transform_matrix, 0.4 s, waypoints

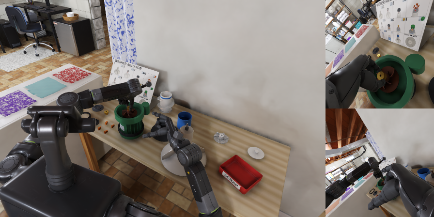R 435 -88 346, 0 98 -20, 96 6 28, 72, tips 15 -12 123, 15 106 124, 6 44 74, -10 40 67, -21 39 60. L 674 157 200, 1 1 -100, -51 -86 -1, 10, tips 14 -29 124, 15 -63 125, 7 -45 63, -10 -42 56, -22 -42 51. Base. Camera -158 -366 928, 75 28 -61, 36 -93 2
right matrix: -0.290 0.957 -0.003 0.435 0.192 0.061 0.980 -0.088 0.938 0.283 -0.201 0.346; gripper: 0.072; thumb: 0.015 -0.012 0.123; index: 0.015 0.106 0.124; middle: 0.006 0.044 0.074; ring: -0.010 0.040 0.067; little: -0.021 0.039 0.060
left matrix: 0.862 -0.507 0.007 0.674 -0.507 -0.862 0.006 0.157 0.003 -0.009 -1.000 0.200; gripper: 0.010; thumb: 0.014 -0.029 0.124; index: 0.015 -0.063 0.125; middle: 0.007 -0.045 0.063; ring: -0.010 -0.042 0.056; little: -0.022 -0.042 0.051
base: 0.000 0.000 0.000

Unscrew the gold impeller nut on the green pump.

right matrix: -0.290 0.957 -0.003 0.435 0.193 0.061 0.979 -0.089 0.937 0.284 -0.202 0.346; index: 0.016 0.106 0.124; ring: -0.010 0.040 0.066
left matrix: 0.786 -0.618 -0.004 0.675 -0.618 -0.786 -0.001 0.156 -0.003 0.003 -1.000 0.200; gripper: 0.000; thumb: 0.014 -0.030 0.124; middle: 0.007 -0.044 0.063; little: -0.021 -0.042 0.051
